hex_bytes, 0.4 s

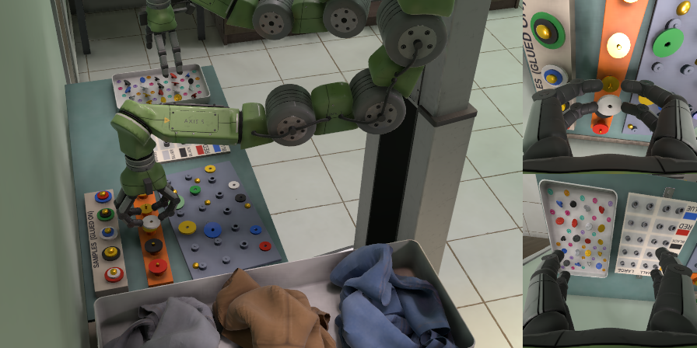R -248 1010 1659, 0 100 0, 38 0 -92, 126, tips 18 -74 147, 18 74 147, -18 74 147, -18 -74 147. L -242 1123 1173, 2 100 -4, 92 0 40, 22, tips 18 21 129, 18 -17 128, -18 -24 130, -18 24 131. Base. Camera 1174, 0 65 76, 100 0 0

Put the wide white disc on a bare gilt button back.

8008008008008008000008008008008008008008008008008008008008E680288778580D808D45800800800800800800800800800800800800800800800
